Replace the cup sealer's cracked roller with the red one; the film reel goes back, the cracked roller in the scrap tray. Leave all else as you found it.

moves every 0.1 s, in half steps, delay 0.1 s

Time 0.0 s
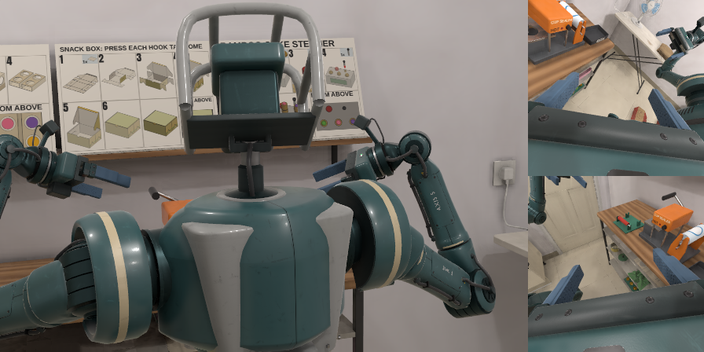C511 R524570589410538521517485597110e598618563 L428564575577540550563469429110e376604505

hold
B500499500
B501496500
B503493500
B505489500
B507485500
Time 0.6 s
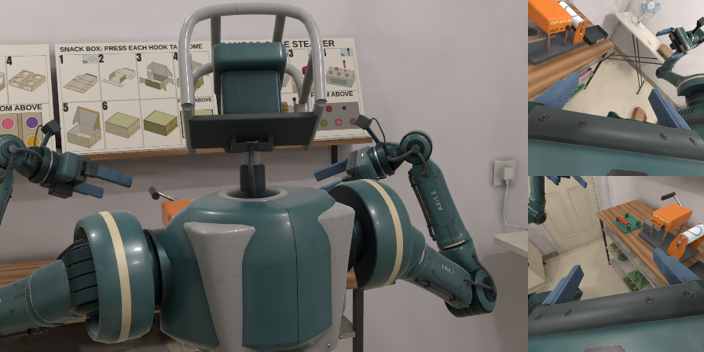C511 R525570591410538521517485597110e600618565 L429564577577540550563469429110e378604507

B508481500
B509478500
B510475500
B512472500
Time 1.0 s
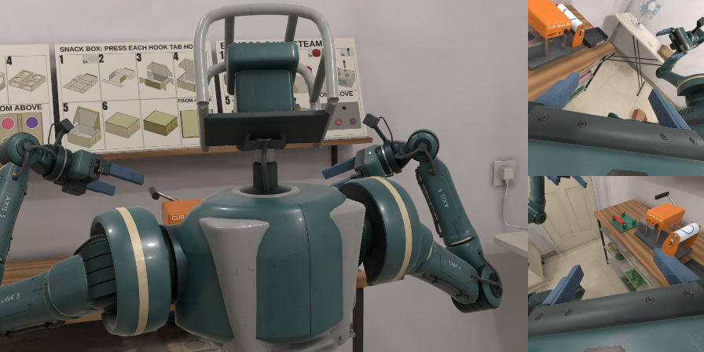C511 R531570597410538521517485597110e606618572 L435564583577540550563469429110e384604515

B513470500
B514467501
B514465501
B515463500
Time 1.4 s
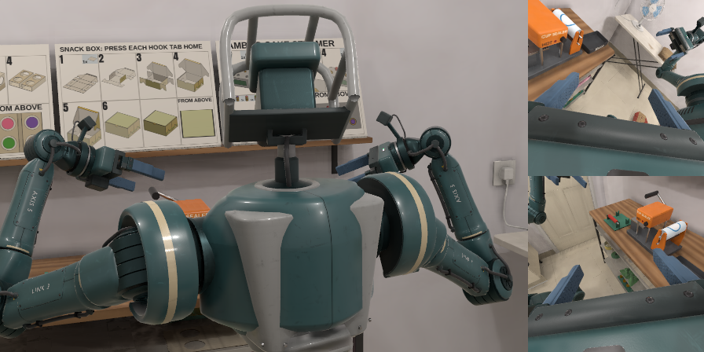C511 R540570608410538521517485597110e616618584 L444564594577540550563469429110e394604525

B516462500
B517461500
B517460500
B517459500
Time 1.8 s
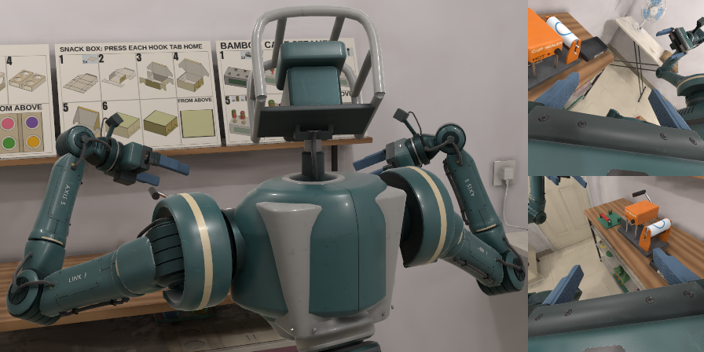C511 R552570621410538521517485597110e627618597 L455564607576540550563469429110e405604539

B517459501
B517460501
B516461500
B516462500
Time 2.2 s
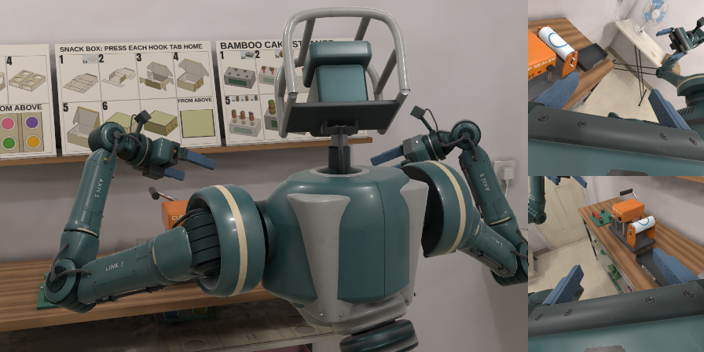C511 R564570635410538521517485598110e639618611 L467564621576540551563469429110e417604552

B516463500
B515465500
B514466500
B513469500
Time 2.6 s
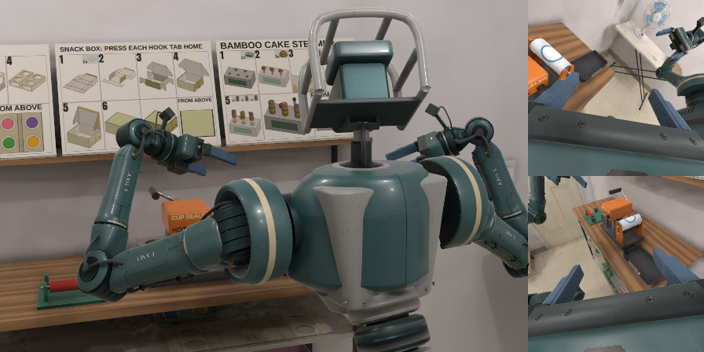C511 R574570647410538521517485598110e650618623 L478564633576540551563469429110e428604564

B512472500
B510475500
B509477501
B508480500
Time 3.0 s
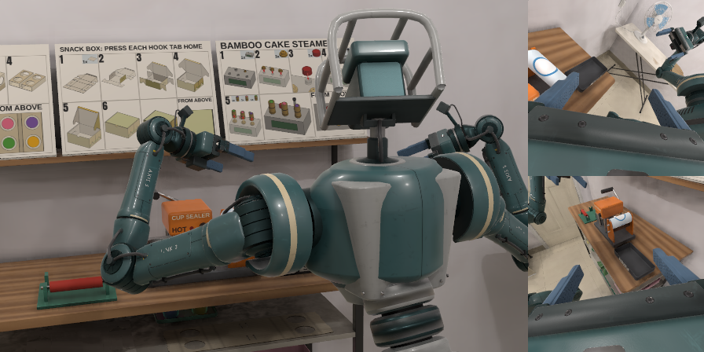C511 R583570657410538521517485598110e658618632 L486564642576540551563469429110e436604573

B507484500
B505488500
B503492500
hold
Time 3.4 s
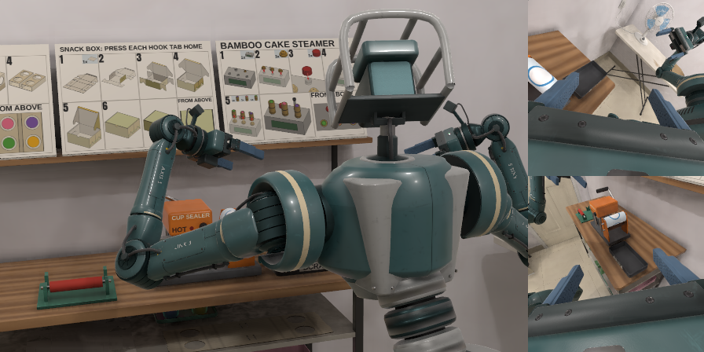C511 R587570662410538521516485598110e662618636 L491564647576540551563469429110e440604577

hold
hold
hold
hold
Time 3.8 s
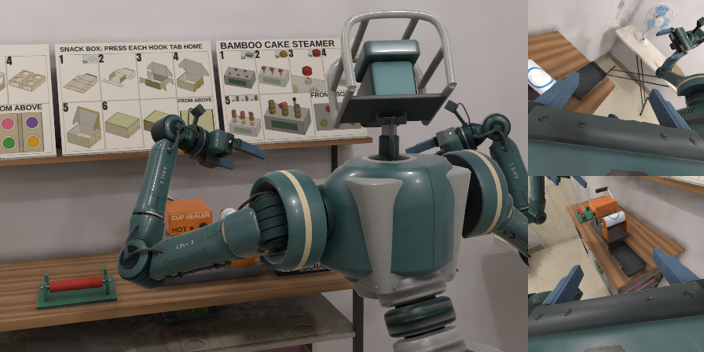C511 R587570662410538521517485598110e662618636 L491564648576540551563469429110e440604578

R486502508496504500464 L489498496500498500500
R468504521491508500500 L475494489500496500500
R442506537484516498500 L460492483500492500500
R424506546481520497500 L452490480500490500500
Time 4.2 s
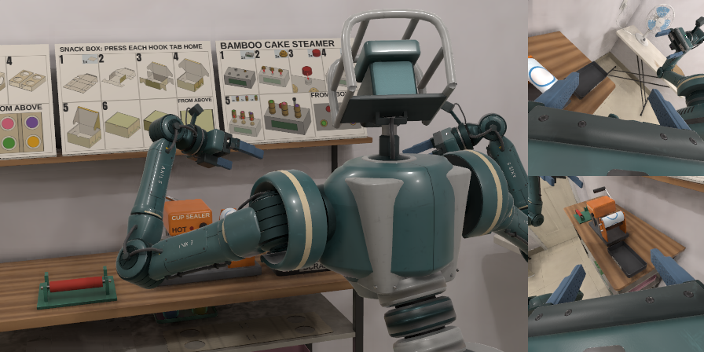C511 R583571665411539523520489597094e664614637 L488563646575540552565469430110e438604575

R434508538484518498500 L462492484
R455506526489514500500 L481496491
R467504519490512502500 L494498496500498500500
R466504517491510500500e510448513 L494498496
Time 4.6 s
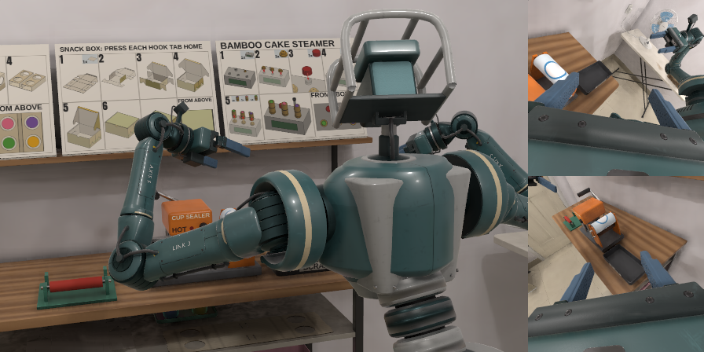C511 R571572672414543528531499595074e669600640 L482562644573540555567469433110e437603571

R465504515491508500500e516432506 L492498497
R469504518491508500500e520422500 L492500497
R469506518491510500500e504446514 L494498496500498500500
R461508521489514500500e467498545 L495500498
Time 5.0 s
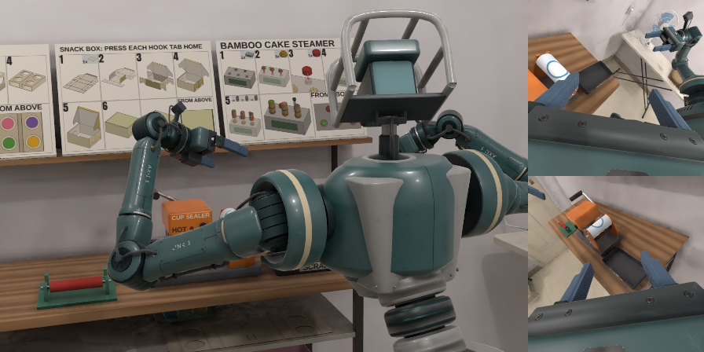C511 R564573675417546530537506593074e672586642 L480562643573540556568469433110e436603570

R450512524485516500500e432540574
R440514527482516499500e415542579
R435516526482516499500e407532572 L500500500
R417522530479522498500
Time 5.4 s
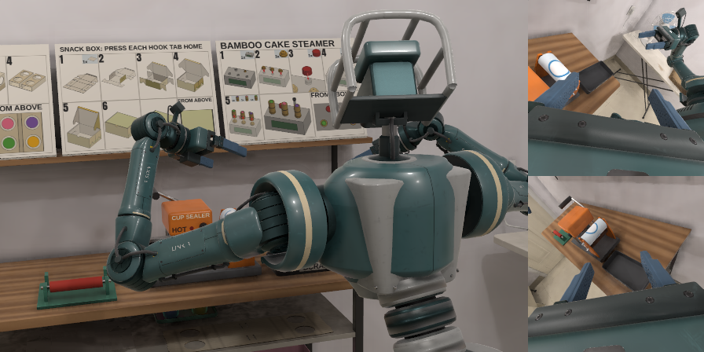C511 R553575680420550534546515587074e656593657 L480562643572540556569469434110e436602570

R394532533472528497500
R378536532468532497500
R376540526468534497500
R378544521468534497500
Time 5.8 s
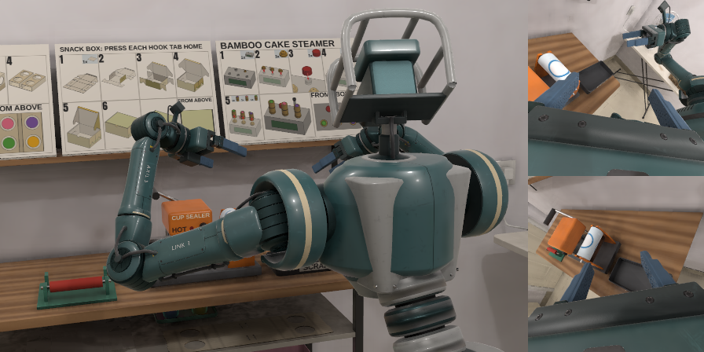C511 R531581686429558538563529572074e626596671 L480562643572540556569469434110e436602570

R378546516468532497500
R378548510468532497500
R379550503469532498500
R388548499471530499500
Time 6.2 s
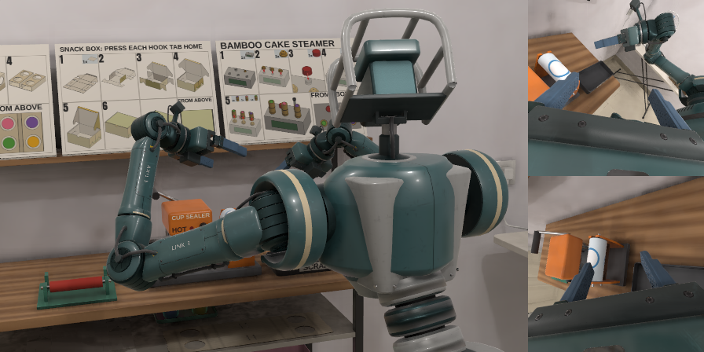C511 R505591689439569540578541547074e598595672 L480562643572540556569469434110e436602570

R403546497473526499500
R427534497479520498500
R451524498487512499500
R477512497494506501500
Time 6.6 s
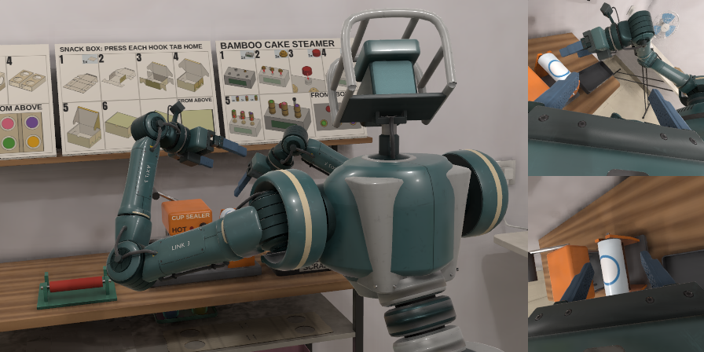C511 R487598689447576538585546526074e582594668 L480562643572540556569469434110e436602570

R493506499
hold
hold
R494512496501500502500
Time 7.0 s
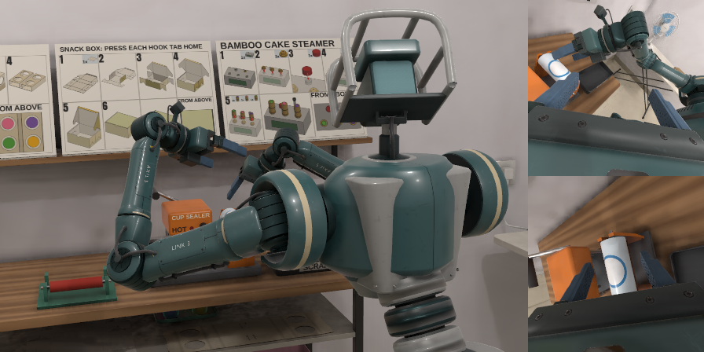C511 R485599688448577537585547524074e581594668 L480562643572540556568469434110e436602570

R489522490
R482534484503498501500
R478540485
R478542490503500501500
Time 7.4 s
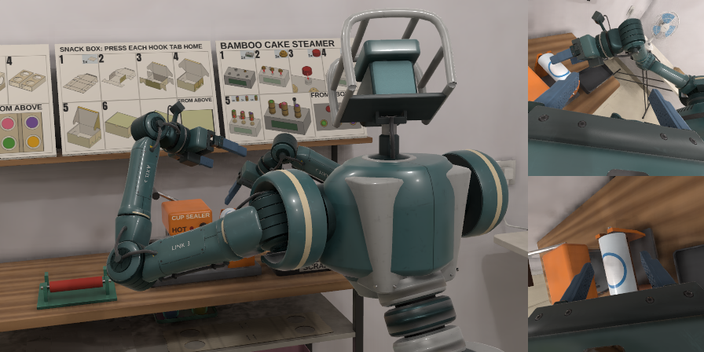C511 R482604686447576538584547526074e580598666 L480562643572540556568469434110e436603570

R480540494
R482534495
R487530495
R493516499
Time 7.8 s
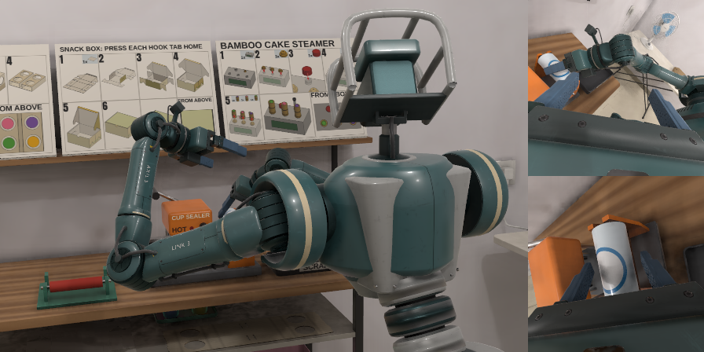C511 R478612685446575538584547526074e578601665 L480562643572540556568469434110e436602570

hold
hold
R500500500500500500460
R500500500500500500460
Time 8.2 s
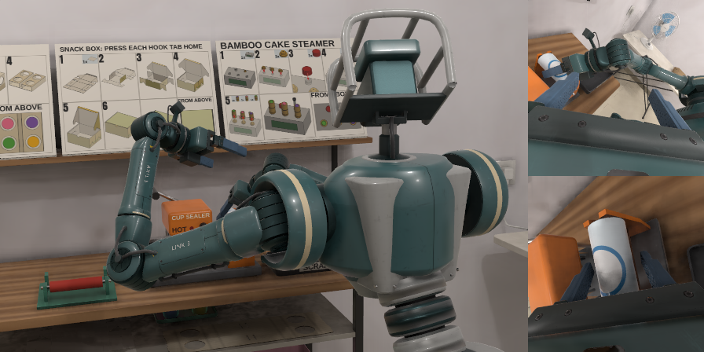C511 R478614685446575538584547526073e578601664 L480562643572540556568469434110e436602570

R500500500500500500460
R500500500500500500460
R503500501499500498460
R502500499500500500490
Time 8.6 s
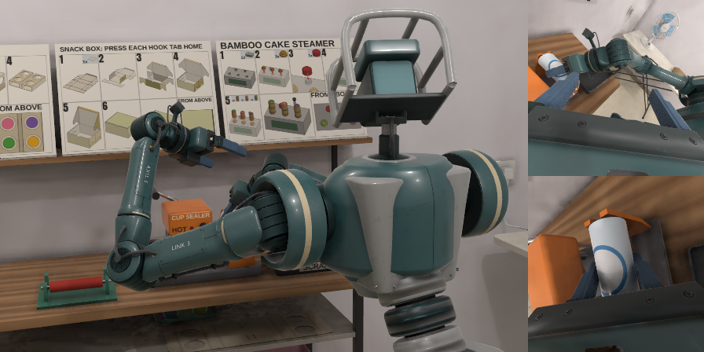C511 R477613685446575538584547526051e578601664 L480562643572540556568469434110e436602570

R500500500500500500490
R500500500500500500490
hold
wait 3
R502484499
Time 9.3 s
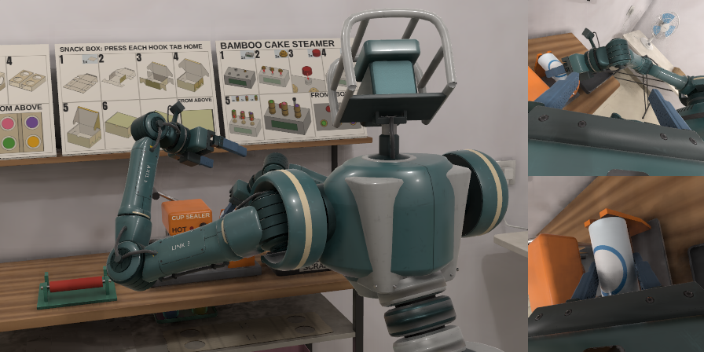C511 R477613685446575538584547526051e578601664 L480562643572540556568469434110e436603570

R502462499
R502432499
R505414498
R527410492500502500500
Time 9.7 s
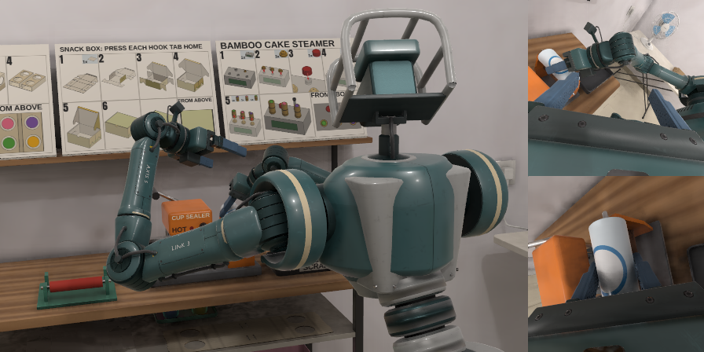C511 R478605685446575539584547526051e576595665 L480562643572540556568469434110e436602570

R557418490500504500500 L501500502498500501460
R595454489500508500500 L502504510497496503460
R623488487500512500500e583528525 L504510524495490509460
R638506485500514500500e602534523 L506520543492482517460
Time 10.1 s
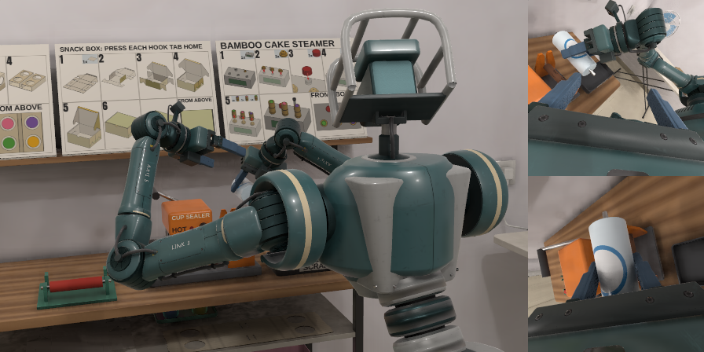C511 R492592682448575541585547522051e586594670 L480562644571542557570469436095e436601571

R640506486500514500500e614512522 L506530559488474523460
R641496493499514498500e625480521 L505538572485468526467
R639486502499514498500e628468513 L505546576483464531500
R636470517499516498500e633454505 L504552579481462532500
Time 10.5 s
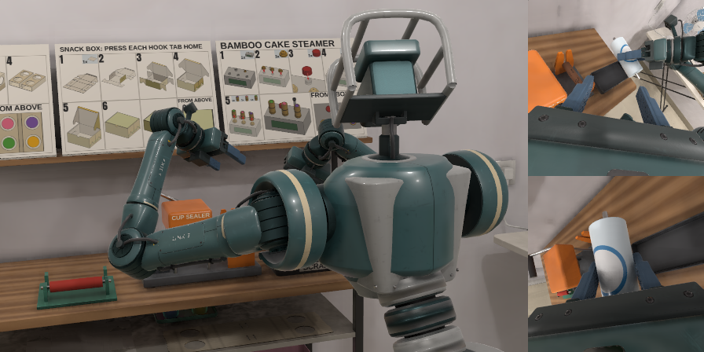C511 R521592680452575546587547514051e611592674 L481569657551557564585477453059e437595579

R628456529500516500500e617456492 L504552575481460532500
R621440541500516500500e603458485 L504556573482460534500
R609432550500514500500e596452480 L502558569482460534500
R595426557500514500500e576446480 L501562567482460534500
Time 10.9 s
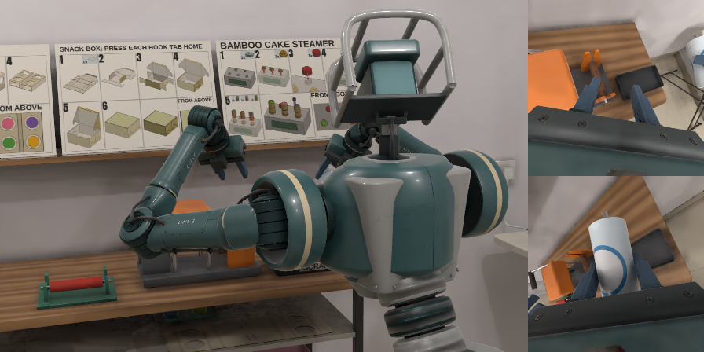C511 R546583687457575550588547504051e634583671 L482580673517574565598495481049e443589591

R578430553500512500500 L502562565481462532500
R553446542500508500500 L501564563481462532500
R534464529500506500500 L500564559483462531500
R515482513 L501560552485464531500
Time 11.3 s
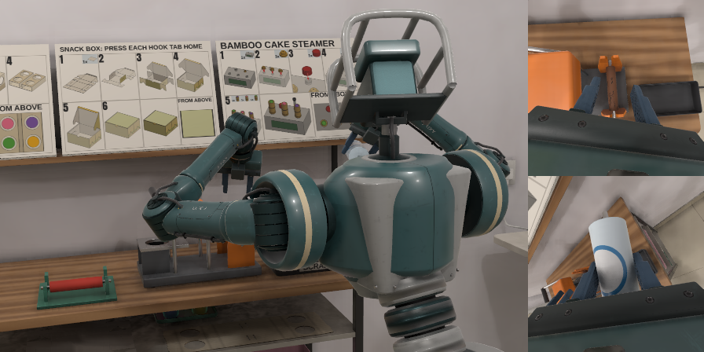C511 R561570697461575553588547498051e641577669 L482593686482582554598517508049e454584605

R506492504 L501552543486470528500e563474553
L503538531489478520500e550476539
R500498500 L500526520494484511500e535488526
L500516509496492506500e518496512
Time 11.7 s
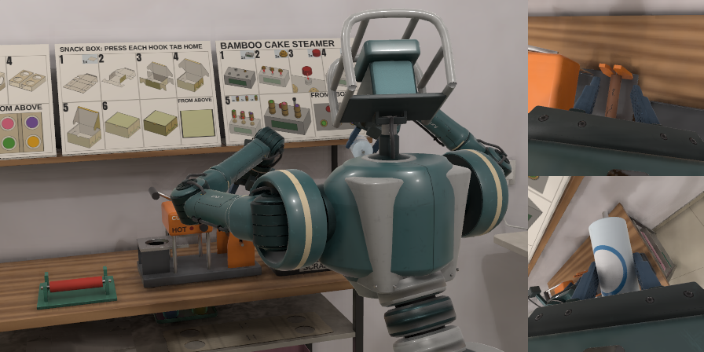C511 R562569698462575554588547496051e641577669 L483602694459581541591534524049e465580614

hold
L502500499500500500500
hold
L500502500
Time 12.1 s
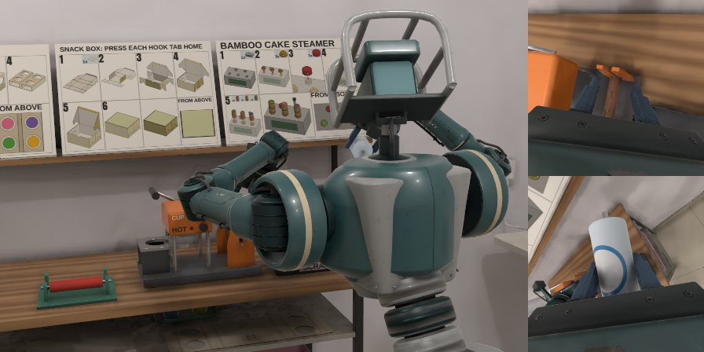C511 R562569698462575554588547497051e641577669 L483604695456581539590536526049e466580614

L496514500
L490528498
L487548495
L484558494502500499500
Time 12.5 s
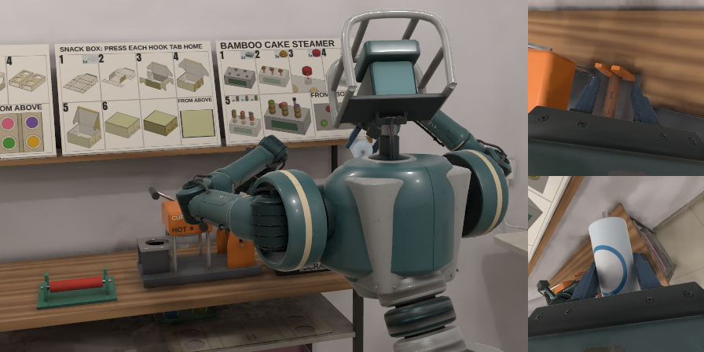C511 R562569698462575554588547497051e641577669 L481609695456581539590536526049e464583613

L482558495
L484550494
L487540495
L489532496
